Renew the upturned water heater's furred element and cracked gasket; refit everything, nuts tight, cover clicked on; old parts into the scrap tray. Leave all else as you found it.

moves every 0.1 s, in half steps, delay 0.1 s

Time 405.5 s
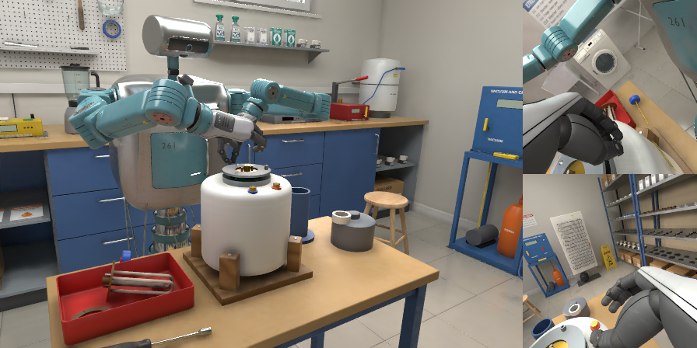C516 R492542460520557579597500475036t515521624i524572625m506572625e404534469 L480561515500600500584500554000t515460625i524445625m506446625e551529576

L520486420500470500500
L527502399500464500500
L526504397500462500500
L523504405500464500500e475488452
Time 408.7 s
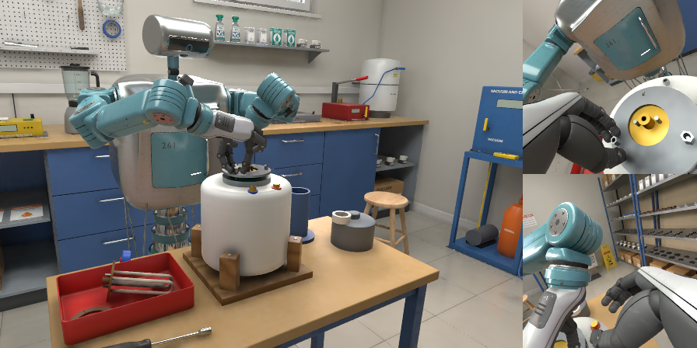C516 R492542460520557579597500475036t515521624i524572625m506572625e404534470 L487561481500600500591500459017t515469625i524437626m507436625e517526536

L486500477
L491500485
hold
hold
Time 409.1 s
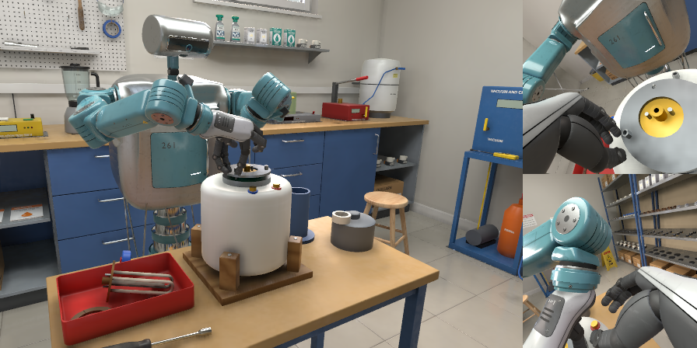C516 R492542460520557579597500475036t515521624i524572625m506572625e404534470 L484561477500600500591500459016t515469625i524438626m506438625e509525532

hold
L527500513
L549498529
L535498549e577504545
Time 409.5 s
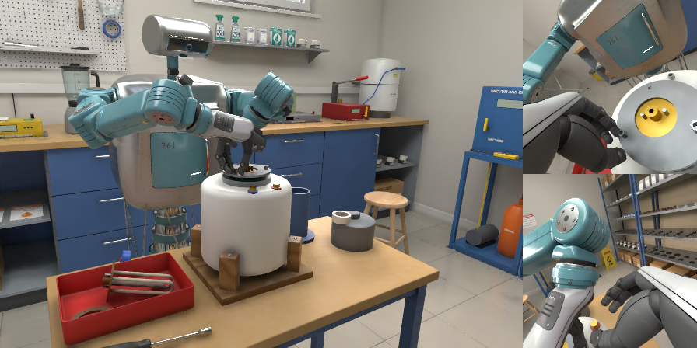C516 R492542460520557579597500475036t515521624i524572625m506572625e404534470 L487561479500600500591500458018t515469625i524434627m506438625e511525533

L502502558e575502549
L468504539i499506498m501500500
L454500506i500502499
L468498459i500500499
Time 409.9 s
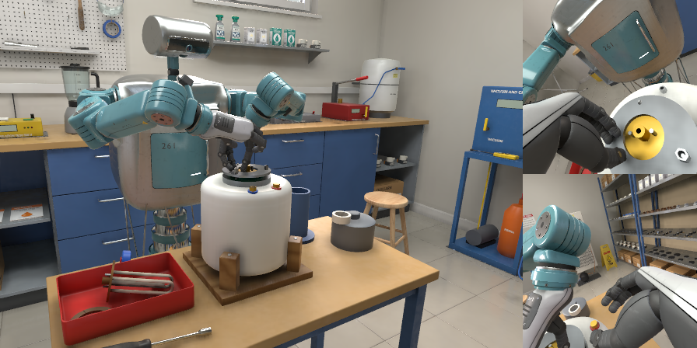C516 R492542460520557579597500475036t515521624i524572625m506572625e404534469 L486561487500600499591499459015t515469625i524439625m506437625e523526540

L502502438i500499500
L533502465t491498499
L551502509
L536500545t499500499e566506540
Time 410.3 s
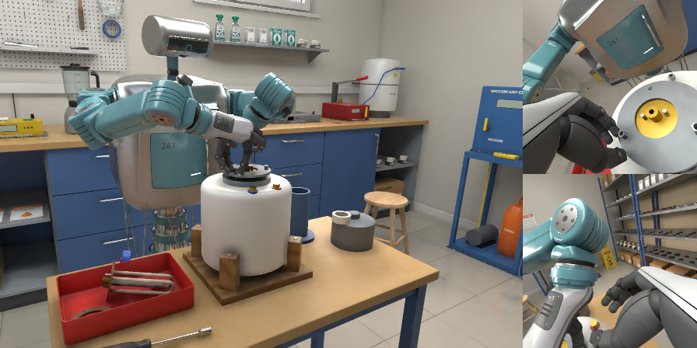C516 R491542460520557579597500475036t515521624i524572625m506572625e404534469 L487561479500600500591500458017t515469625i524435626m506437625e512524533

L506502558e573510547
L472502541t501500500i499505499e534510523
L450500501i500501500m501503499e487502493
L464500459
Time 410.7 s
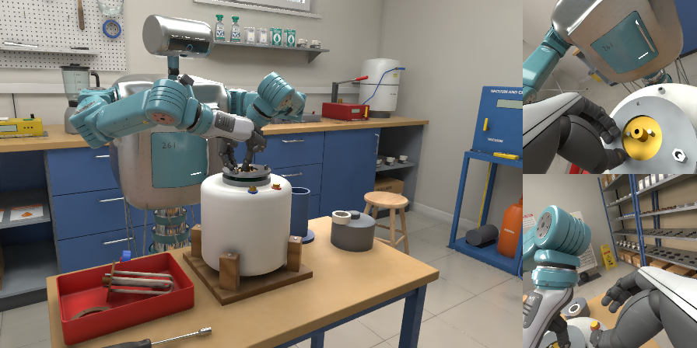C516 R492542460520557579597500475036t515521624i524572625m506572625e404534469 L486561487500600500591500459016t515469624i524438625m506437625e523526540

L498502438
L528500461t492497499
L551500505
L540498540t499499500
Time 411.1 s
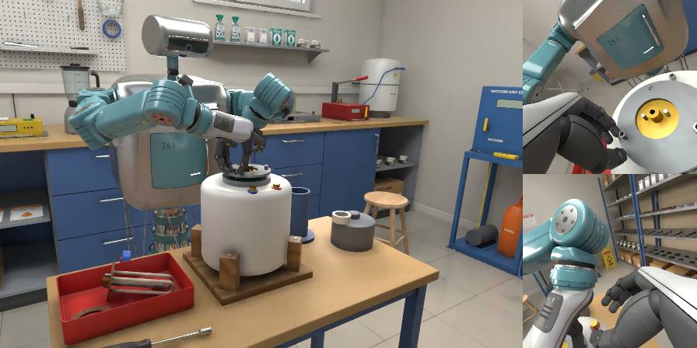C516 R491542460520557579597500475036t515521624i524572625m506572625e404534469 L486561478500600500591500459017t515469624i524436626m507438625e512524533

L512502559
L474502543i499506499e541508528
L450500505i500501500e491498495
L462500461e449490467
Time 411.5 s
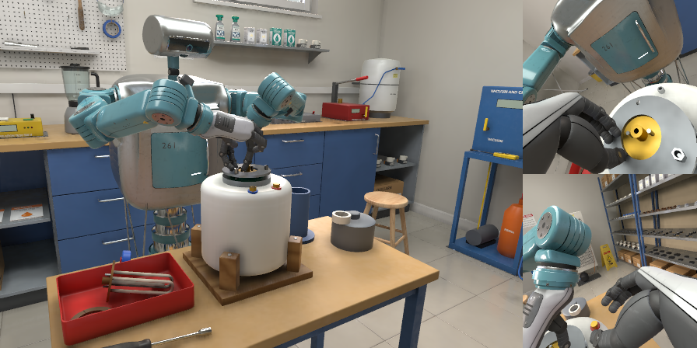C516 R492542460520557579597500475036t515521624i524572625m506572625e404534469 L486561487500600500591500459015t515468624i524439625m506437625e523526540

L496502438e423486455
L528500457e449488473
L548500501e509498505
L542500538e560508536
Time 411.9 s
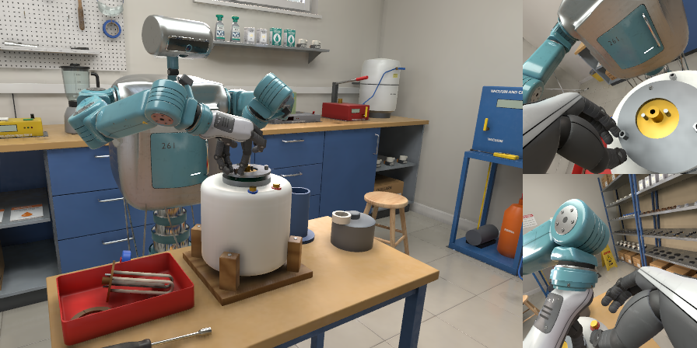C516 R491542460520557579597500475036t515521624i524572625m506572625e404534469 L486561478500600500591500459017t515469625i524437626m507438625e512524533

L516502561e579514551
L478502544i499506499
L453500509i500501500
L459500466
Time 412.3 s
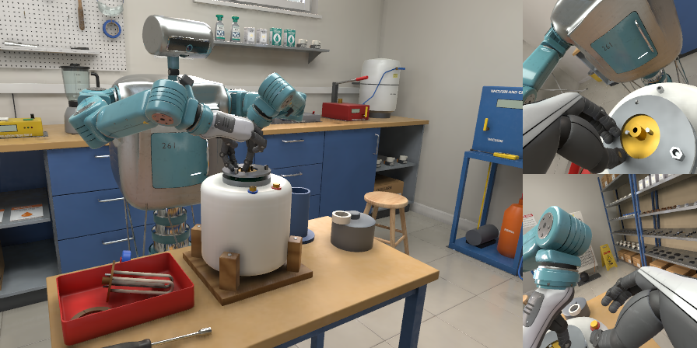C516 R492542460520557579597500475036t515521624i524572625m506572625e404534469 L487561487500600500591500459016t515469624i524438626m506437625e524526540

L490502441
L524500456
L548500495t496497499
L543500534
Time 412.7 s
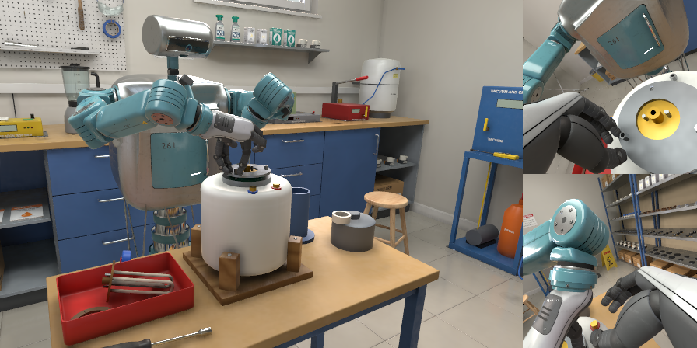C516 R492542460520557579597500475036t515521624i524572625m506572625e404534469 L486561478500600500591500459017t515469625i524437626m507438625e512524533

L518502561e579512551
L480502546i499506498e549508533
L455500512t501500500e500502502
L457500470i499500500e457494470
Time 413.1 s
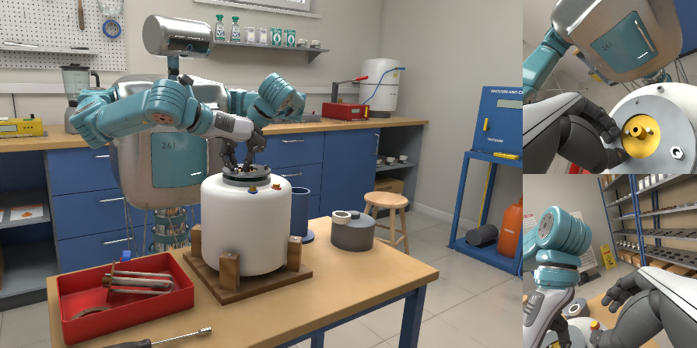C516 R492542460520557579597500475036t515521624i524572625m506572625e404534469 L487561487500600500591500459016t515468624i524438625m506437625e523526540

L488502441i500499500e427486455
L520502452t494498499
L542500494t494496499
L543500534t498499500
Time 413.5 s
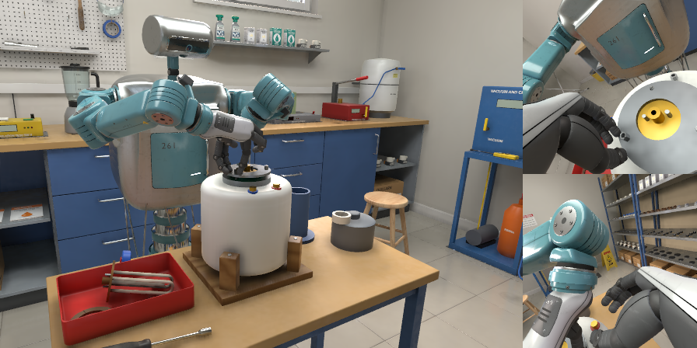C516 R492542460520557579597500475036t515521624i524572625m506572625e404534469 L485562478500600500591500459016t516469624i524438625m507438625e512524533

L521500556
L488500545i499505499
L461500510t501500500i500501500m500504499
L457500470
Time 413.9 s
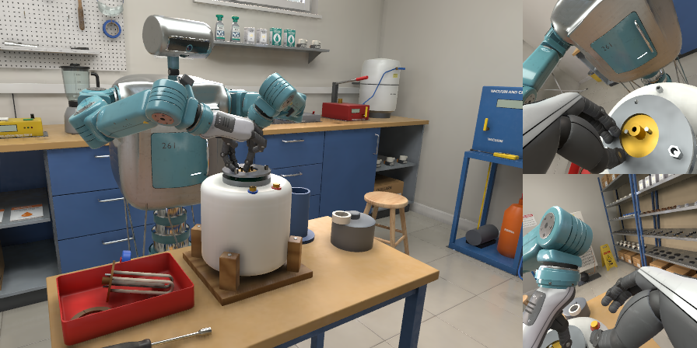C516 R492542460520557579597500475036t515521624i524572625m506572625e404534469 L487561487500600500591500459016t514469624i524438625m506437625e523526540

L484502441
L503500445t495498499
Lt496497499
hold
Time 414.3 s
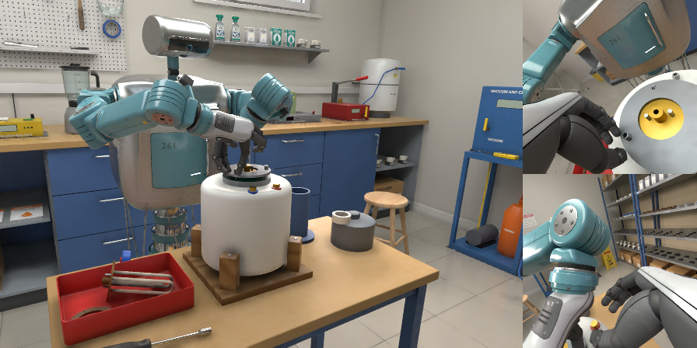C516 R492542460520557579597500475036t515521624i524572625m506572625e404534469 L484562477500600500591500459016t515469624i524438625m506438625e511524532

L502500500
Lt501500500
hold
L504500504
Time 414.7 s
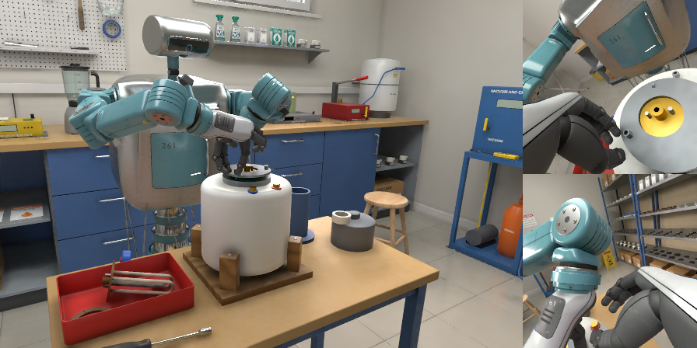C516 R492542460520557579597500475036t515521624i524572625m506572625e404534469 L484562477500600500591500459016t515468624i524438625m506438625e509524532

L530500515
L549502527e551500529
L531502547
L502502558i499508499
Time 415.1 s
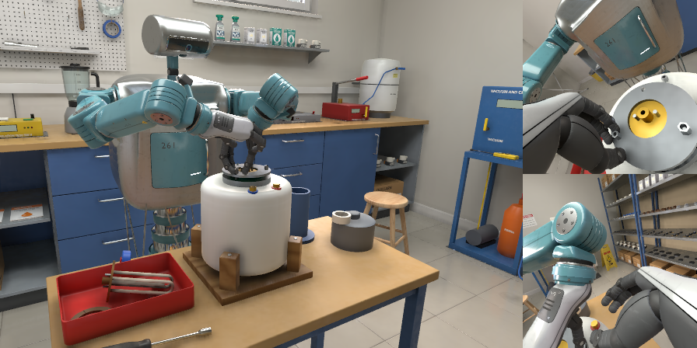C516 R491542460521557579597500475036t515521624i524572625m506572625e404534469 L489561481500600500591500459019t515468624i525432626m506438625e515524535

L470502539i499505499
L454500500
L468500455i500499500
L498502436t499500500i500499500
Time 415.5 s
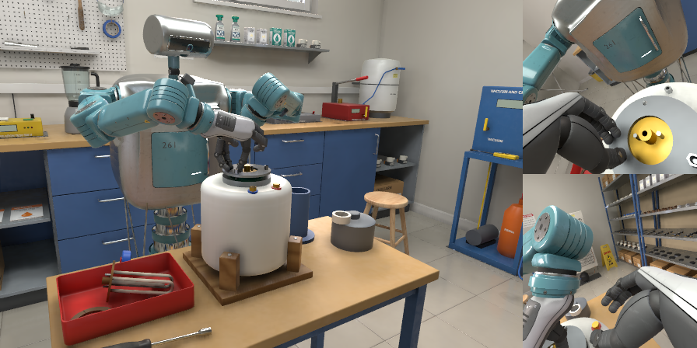C516 R492542461520557579597500475036t515521624i524572625m506572625e404534470 L484562485501600500591500459017t520470624i524439625m506438625e521526538

L506500453t491497500
L504500484t495498500
Lt499499500
Lt501500500
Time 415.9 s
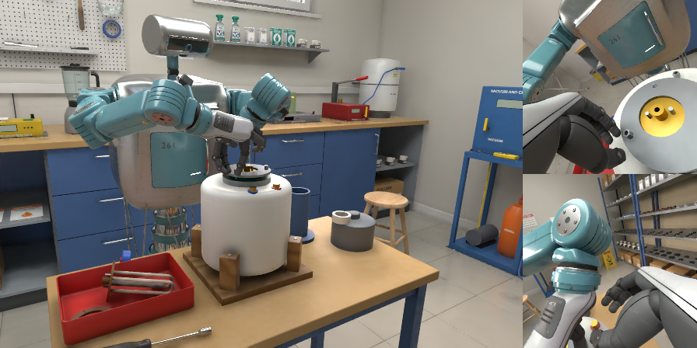C516 R492542460520557579597500475036t515521624i524572625m506572625e404534470 L484562477500600500591500459015t514468624i524438625m506438625e509524532

hold
L511500507
L536500521
L542500536e562504534
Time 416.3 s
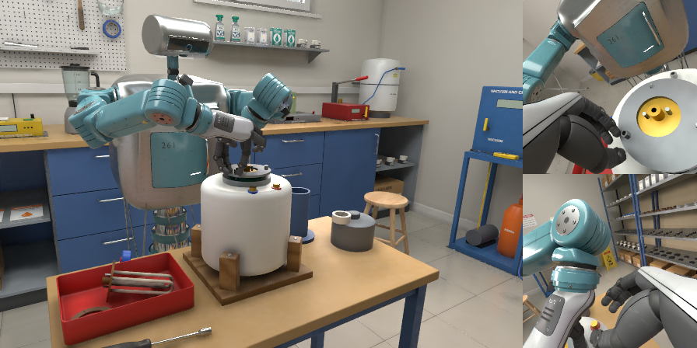C516 R492542460520557579597500475036t515521624i524572625m506572625e404534470 L486562478500600500591500458016t515468624i524438625m506438625e511524532

L521500556e577508549
L491502549i500506499
L465502517
L457500474
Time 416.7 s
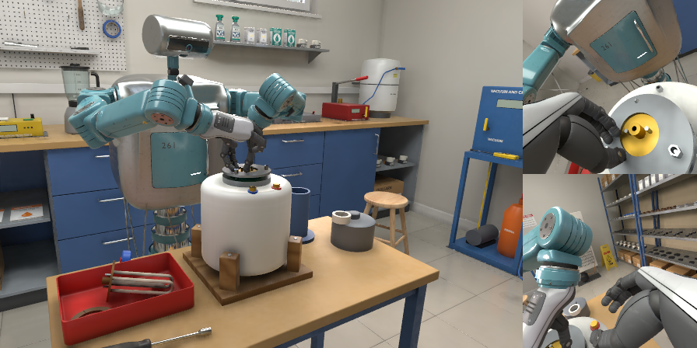C516 R492542460520557579597500475036t515521624i524572625m506572625e404534469 L488562487500600500591499459016t515469624i524438625m506438625e523526540

L478500442i500499500
L501500444i500499500
L503502470t496497499
L503500492
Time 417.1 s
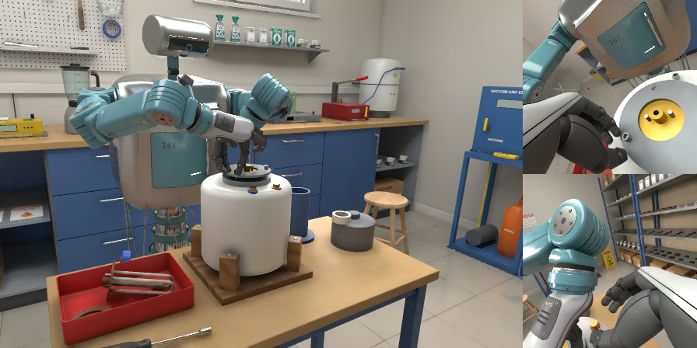C516 R492542460520557579597500475036t515521624i524572625m506572625e404534470 L484562477500600500591500459017t516469625i524438625m506438625e511524533

hold
hold
L500482500
L500466504500498500500t500501500i500499500m500499500e505476506
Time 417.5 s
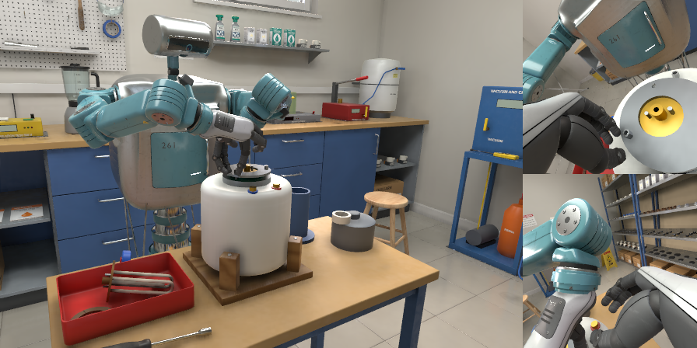C516 R492542460520557579597500475036t515521624i524572625m506572625e404534470 L484561477500600500591500459016t515468624i524437625m506438625e509524532

L504474522500490500500e547486528
L508492543500480500500
L509500555500474502500
L508502562500472502500
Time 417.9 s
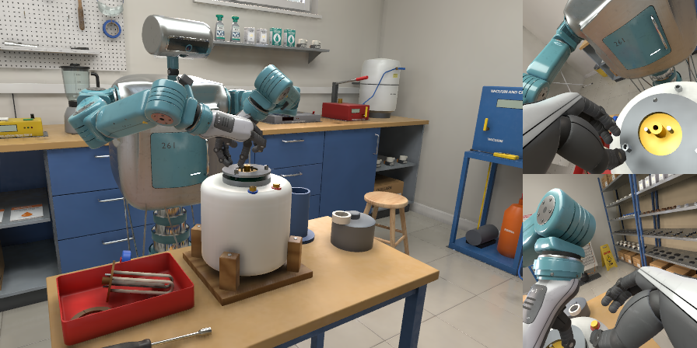C516 R492542460520557579597500475036t515521624i524572625m506572625e404534469 L485557483501600500595499467017t515469624i524437625m506437625e518522537

L510504579500464500500
L515504597500456500500e597508609
L519502611500452502500e591504628
L515504611500452502500e575504633
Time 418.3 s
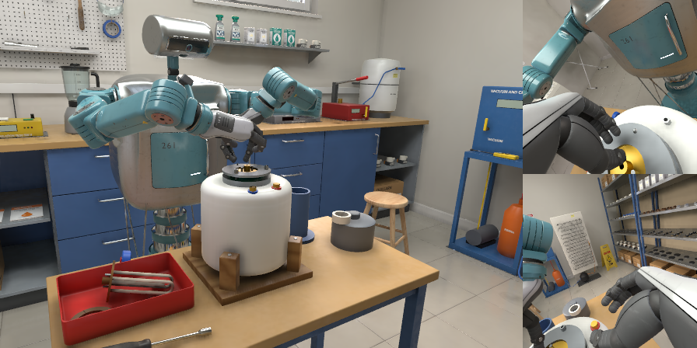C516 R492542460520557579597500475036t515521624i524572625m506572625e404534469 L488558501501600499600499495018t515469624i524437625m506437625e539525555

L510522583502462502500e548512602
L507540548502478502500e526516566
L504534520502490502500e511514529
L501514506
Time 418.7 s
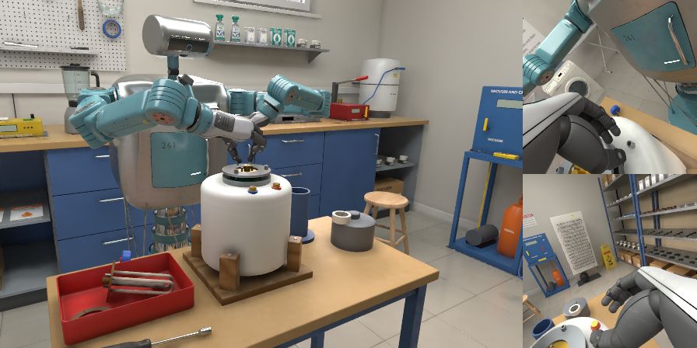C516 R492542460520557579597500475036t515521624i524572625m506572625e404534470 L490563516500600500598500518018t515469624i524437625m506437625e550526576

hold
hold
hold
L500508504
L499518508
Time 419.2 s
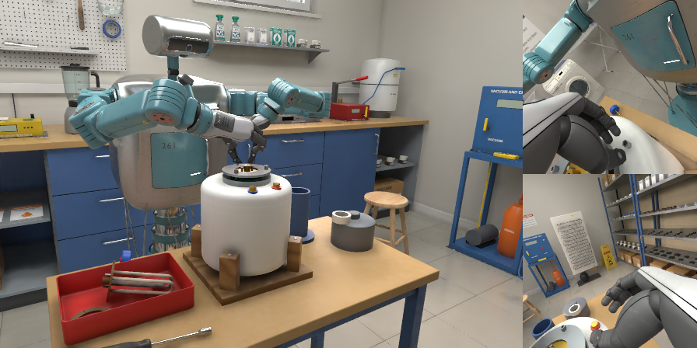C516 R492542460520557579597500475036t515521624i524572625m506572625e404534469 L490564516500600500598500518018t515469624i524437625m506437625e551527577

L499520510
L499518506
L498518502
L500518500
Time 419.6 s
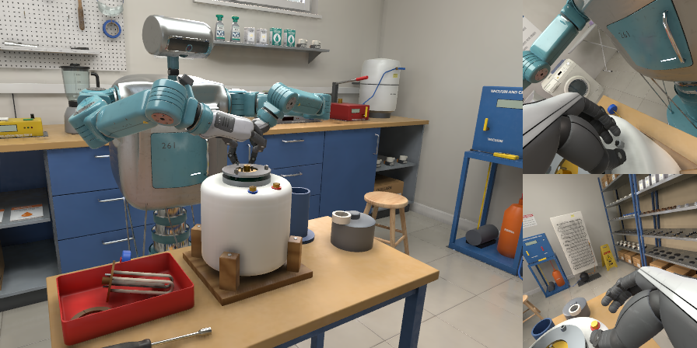C516 R492542460520557579597500475036t515521624i524572625m506572625e404534469 L490567518500600500598500519018t515469624i524437625m506437625e551529578

hold
hold
L500500500
Lt501496500i500505500m500505500
hold
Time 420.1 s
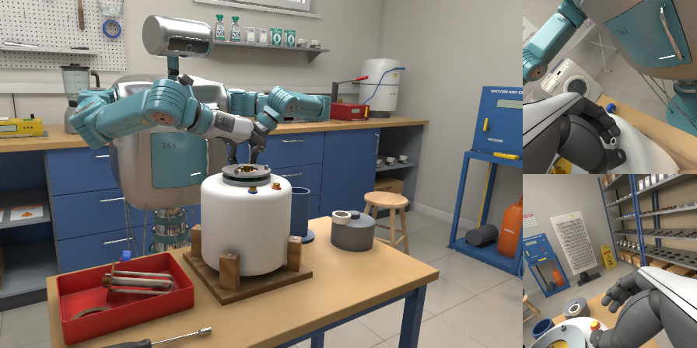C516 R492542460520557579597500475036t515521624i524572625m506572625e404534469 L490570518500600500598500518018t515469624i524437625m506437625e551530579

Lt500496500i500505500m500505500
Lt500496500i500505500m500505500
Lt500496500i500505500m500505500
Lt500496500i500505500m500505500
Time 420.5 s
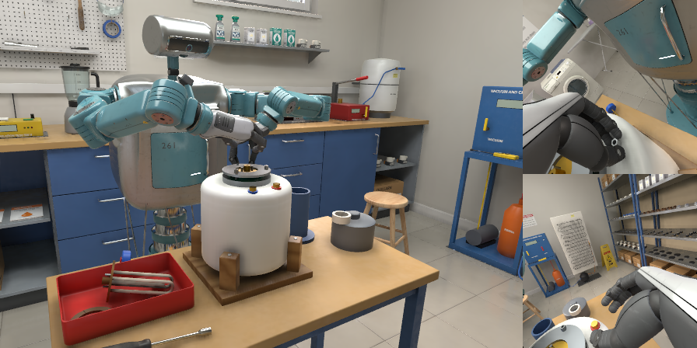C516 R492542460520557579597500475036t515521624i524572625m506572625e404534469 L490570518500600500598500518008t515465624i524442625m506443625e551530579

Lt500496500i499506500m500505500
Lt500498499i499502499m500501499
Lt501494498i499502498m500502498
Lt501490496i499503498m500503497
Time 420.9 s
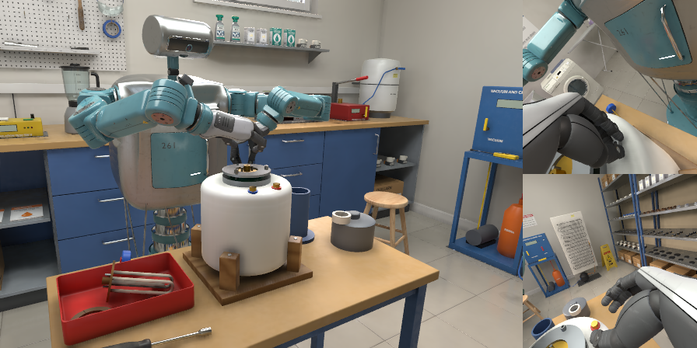C516 R492542460520557579597500475036t515521624i524572625m506572625e404534469 L490570518500600500598500518002t515464625i524446626m506447626e551530579

Lt501491497
Lm500504498
Li499505499
Li499505498
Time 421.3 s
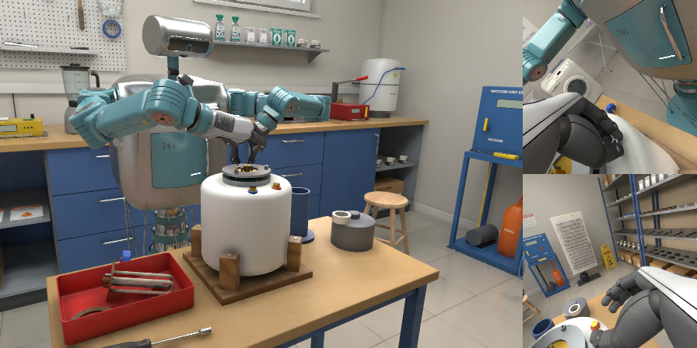C516 R492542460520557579597500475036t515521624i524572625m506572625e404534469 L490570518500600500598500518001t516462624i524445625m507446625e551530579

hold
L500498500
L500484500
L500466500
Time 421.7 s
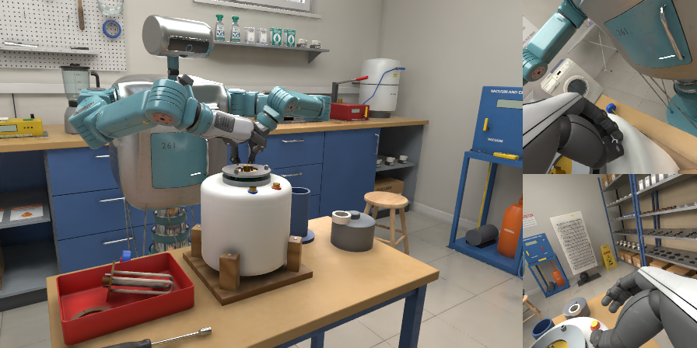C516 R492542460520557579597500475036t515521624i524572625m506572625e404534469 L490570518500600500598500518000t516462624i524446625m507446625e551530579

L500446500
L497436494
L490460459e484472457
L483492427
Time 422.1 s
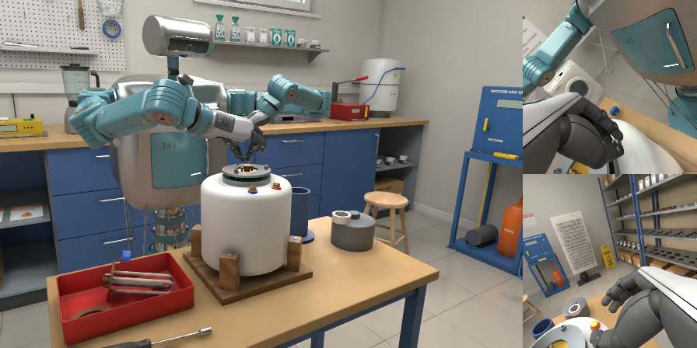C516 R492542460520557579597500475036t515521624i524572625m506572625e404534469 L490560517500600500598500518000t516462624i524446625m507446625e551526577

L484512437
L493518467
L499514490
L500510498
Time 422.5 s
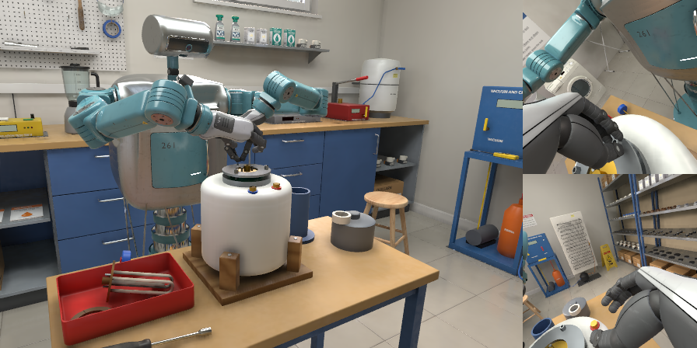C516 R492542460520557579597500475036t515521624i524572625m506572625e404534470 L487560506500600501598500518000t516462624i524446625m507446625e546525567

L500506500
L500504500498506500500
L500504500500538500500
L500504498500574500500
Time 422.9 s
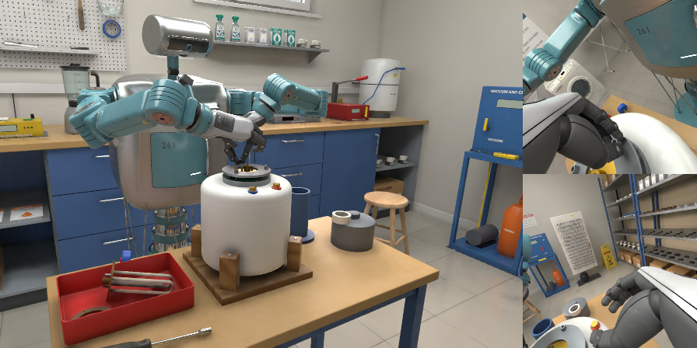C516 R492542460520557579597500475036t515521624i524572625m506572625e404534470 L487561506500600500599500517000t516462624i524446625m507447625e546526567

L500504498500592500500e455506426
L500504498500598500500
L498502498500598498500e443492429
L498502498500598498500e442472435
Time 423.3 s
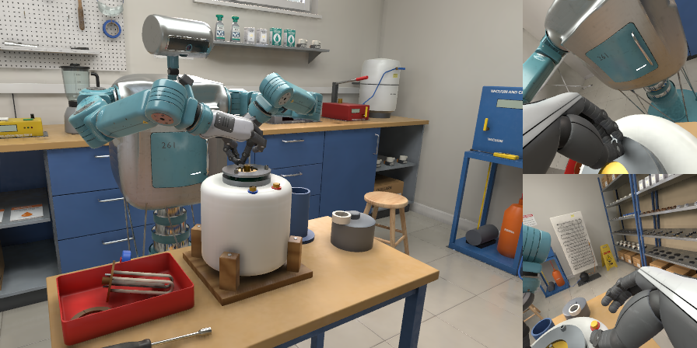C516 R492542460520557579597500475036t515521624i524572625m506572625e404534470 L487561505500600500591500459000t516462624i525446625m507447624e538527553

L498502498500598498500e443448449
L500500502502590498500t500495499i499504499m500503499e446438461
L502500502502558500500t500499500i499501500m500501500
Lt500501500i500499500m500500499
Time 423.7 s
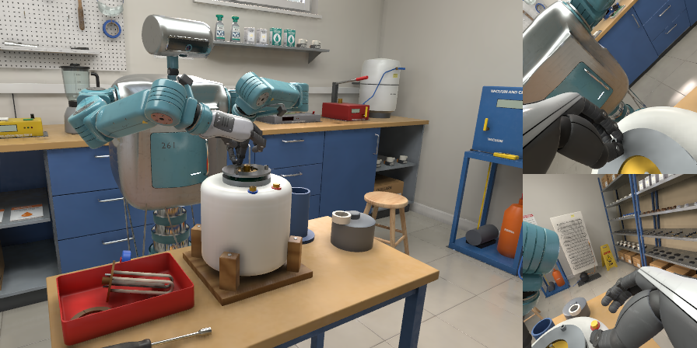C516 R492542460520557579597500475036t515521624i524572625m506572625e404534470 L486561505500600500544500410000t516461624i525446625m507447625e526518542

Lt500501500i500498500m500499500
Lt500502500i500498500m500498500
Lt500503500i500497500m500497500
Lt500505500i500494500m500492500
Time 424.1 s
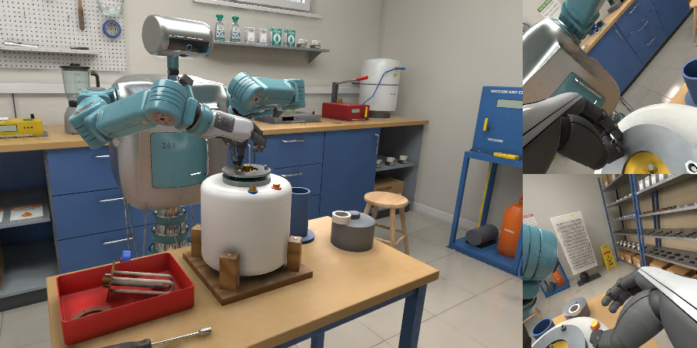C516 R492542460520557579597500475036t515521624i524572625m506572625e404534470 L486561505500600500535501406003t515463624i525444625m506446624e524517541

Lm500491500
Lm500492500
Li499498500m500496501
L498500498m500500501
